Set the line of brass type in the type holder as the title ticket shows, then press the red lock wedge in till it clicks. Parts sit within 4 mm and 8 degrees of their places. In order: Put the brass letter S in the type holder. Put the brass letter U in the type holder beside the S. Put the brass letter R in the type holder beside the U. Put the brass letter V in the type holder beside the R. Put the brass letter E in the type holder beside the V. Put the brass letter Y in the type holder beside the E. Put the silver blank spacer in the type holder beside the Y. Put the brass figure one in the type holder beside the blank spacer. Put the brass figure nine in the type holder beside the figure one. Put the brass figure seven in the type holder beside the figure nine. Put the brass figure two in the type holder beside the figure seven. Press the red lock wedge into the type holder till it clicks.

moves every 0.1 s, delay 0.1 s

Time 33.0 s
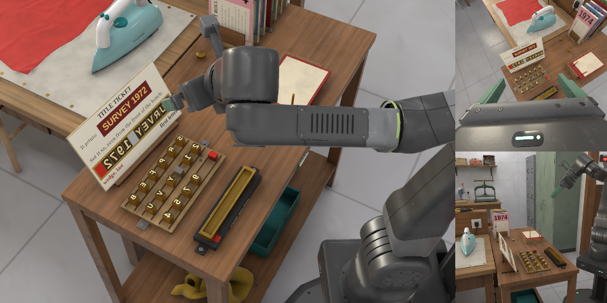C553 R489679415463574556583500555110e601645375

hold
B498497500
B494489500
B487478500
B481467500
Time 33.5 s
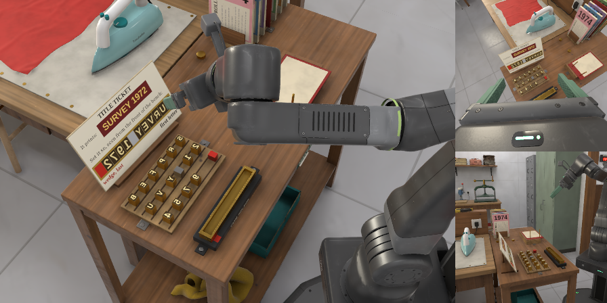C553 R491679419463573557583500555110e603645380

B475458500
B471452500
B469448500
B468445500
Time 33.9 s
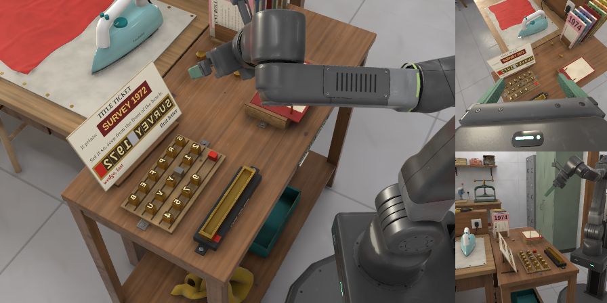C553 R501679437463574557583500555110e611645394

B468445500
B469447500
B471452500
B475459500
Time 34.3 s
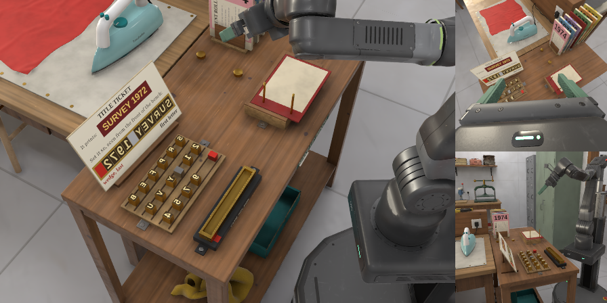C553 R514679461463574556583500555110e625645418

B480467500
B487477501
B493488501
hold
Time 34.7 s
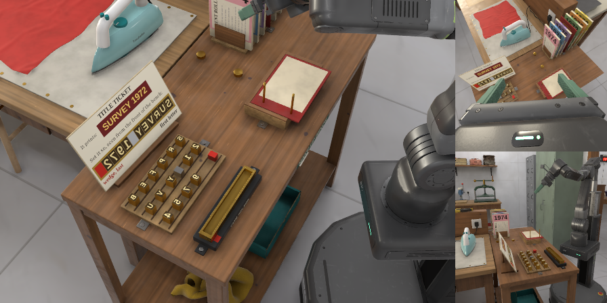C553 R522679475462574556583500555110e634645433

hold
hold
hold
hold
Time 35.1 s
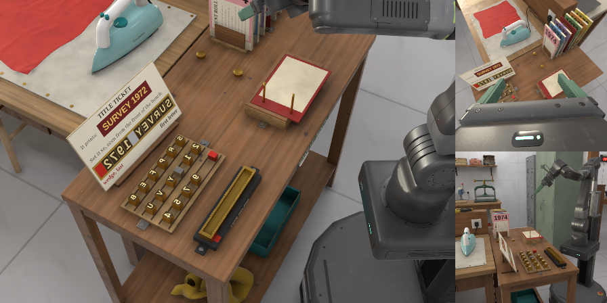C553 R522679474462574556583500555110e634645434

R498503499495504503500
R496506499490509506496
R493510498485514509500
R491514496480518511491
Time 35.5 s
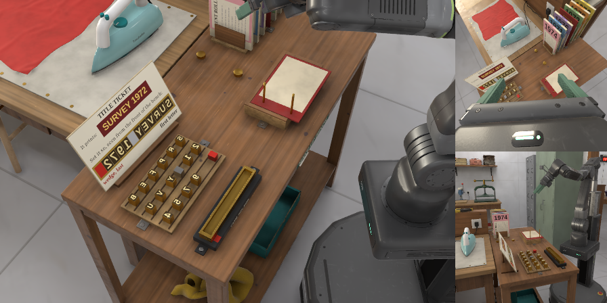C553 R521681474463577552588511547110e633645434

R487518494474523514500
R484521493470527516496
R483524492468529516500
R481524492468530515496
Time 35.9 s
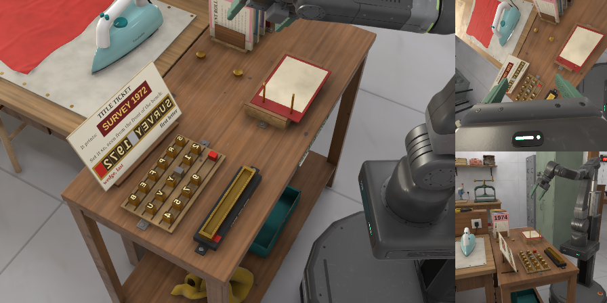C553 R515690471461586533591541503097e628644433

R480524492469531513500
R480525492469531512496
R481525493469533510500
R482525494470534507495
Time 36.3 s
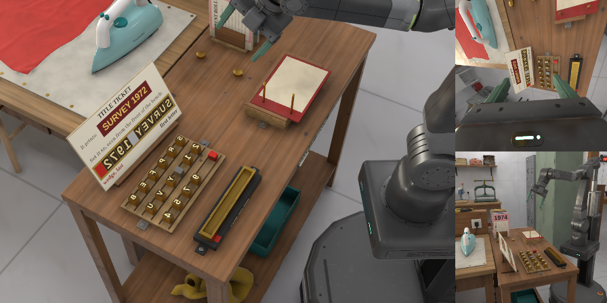C553 R506701468454588512569544443089e622644432

R482525495470534505500
R482525496471535503496
R483525496471536500500
R483525496471536498496
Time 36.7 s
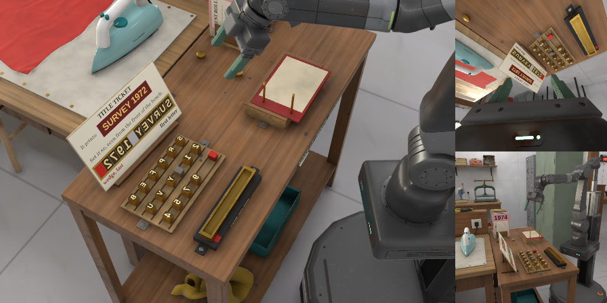C553 R497713466451587496518506402080e611644434

R483524497472536496500
R484523496472536494496
R484523496472536492500
R485523496473535491495
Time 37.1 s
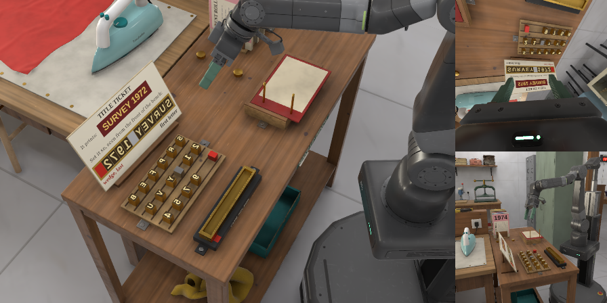C553 R491722464453587487470471409072e602645436

R484523496474535489500
R484523495474535487496
R484523495475534486500
R486523495476532485496
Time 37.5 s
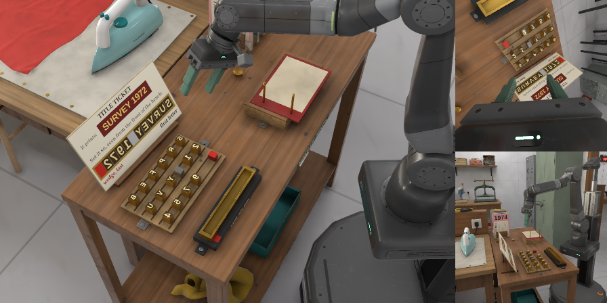C553 R483733463459588476425452454063e589648440

R487522495478531485500
R487522495480529484496
R488522495481527484500
R489522495483525484496
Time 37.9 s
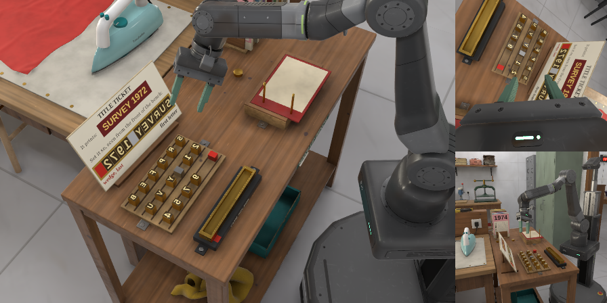C553 R477743461466587465406467507055e576653444

R491522495485522485500
R492523496487520487500
R494523497490516489500
R497522497493511492497
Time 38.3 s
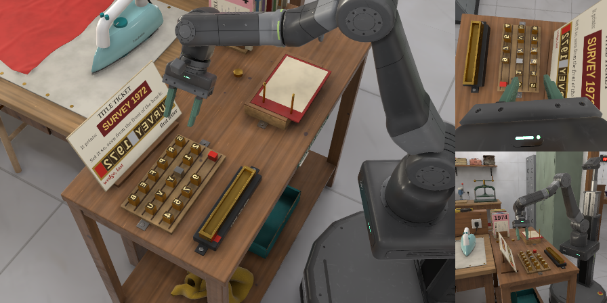C553 R473753459472586456410492542051e565659448

R499518498496506496500
R501512499499503498500
R501506499
R501501499
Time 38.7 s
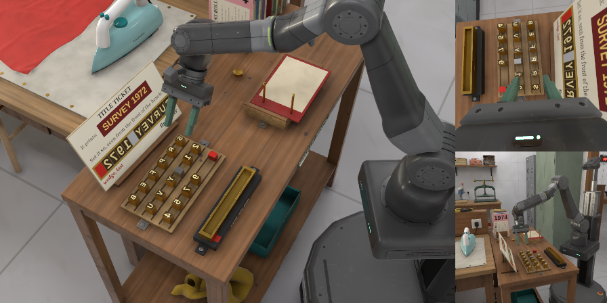C553 R472760458474585454413500550048e560663450

hold
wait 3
R502499499
hold
hold
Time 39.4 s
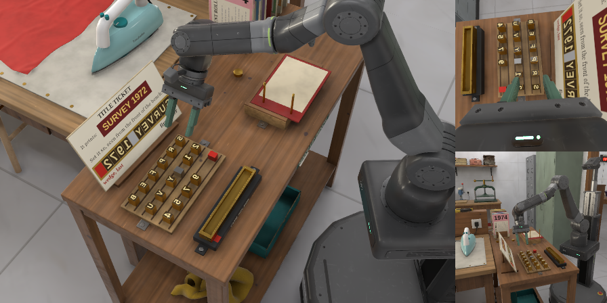C553 R472760458474585454413500550048e560663450

R501499499
hold
R501500500500500500484
R499509502
R498519505
R497523506
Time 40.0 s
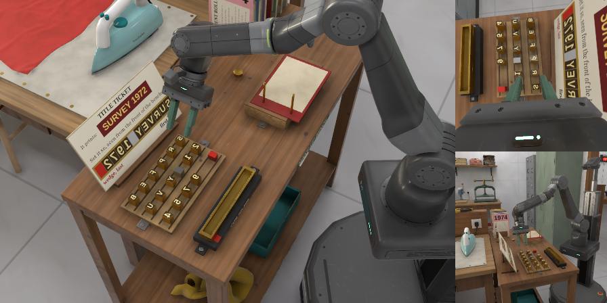C553 R472764459474585454413500549032e558664451

R498522506
R499519503
R501516501
R501511500
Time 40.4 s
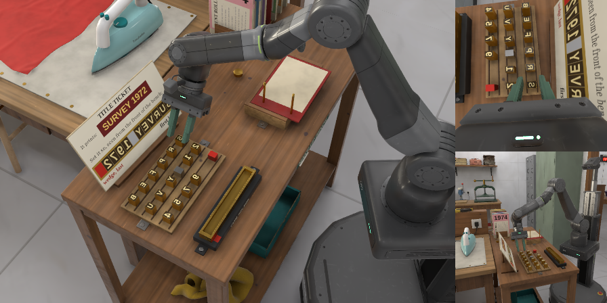C553 R471773461474585454413500549032e553668453

R501507499
hold
hold
R501499500500500500483
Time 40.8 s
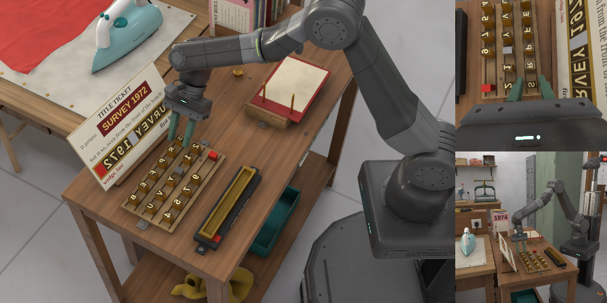C553 R471775461474585454413500549032e553669453

hold
hold
hold
hold
hold
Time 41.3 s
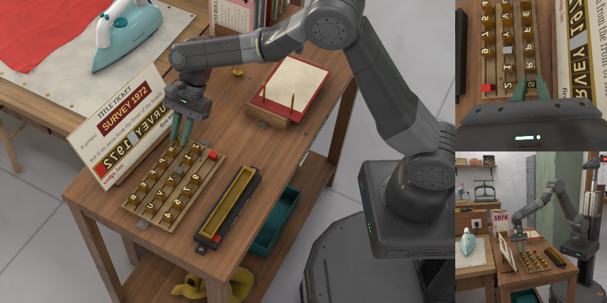C553 R471775461474585454413500549021e553669453

R501498499500500501492
R501490499
R502481498500500500500
R511476492500500499500
R523475485499500498500
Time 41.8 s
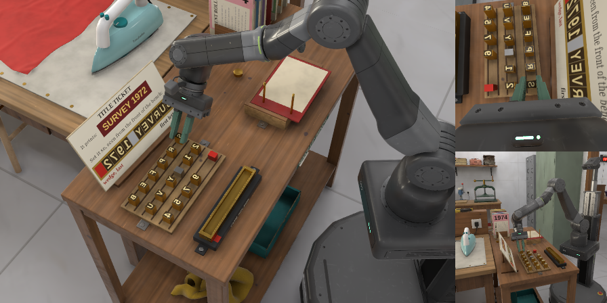C553 R471772461474585454413500550020e554667453

R535478477
R542485471499500498500
R546491469499500497500
R547496469498499497500
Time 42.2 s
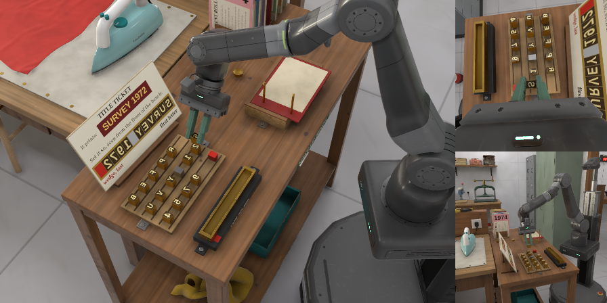C553 R484763452475585453413502550020e567658447

R546500469498499498500
R544504470498500498500
R537507476499500498500
R528510483499500498500
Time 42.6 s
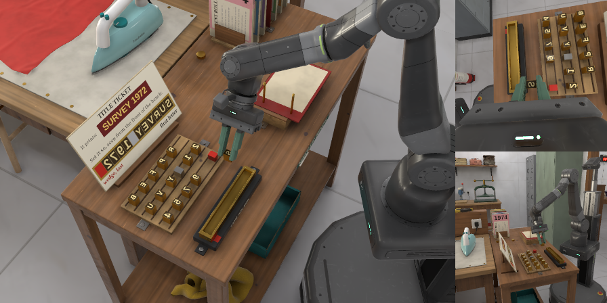C553 R504763439478585451413507550020e581651441

R517510491
R508508497
R503504499
hold
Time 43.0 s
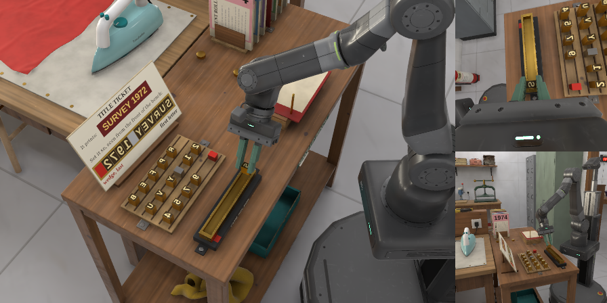C553 R512767434480584450413508549020e584650439

hold
R500501500
R500503500500499500500
R500503500
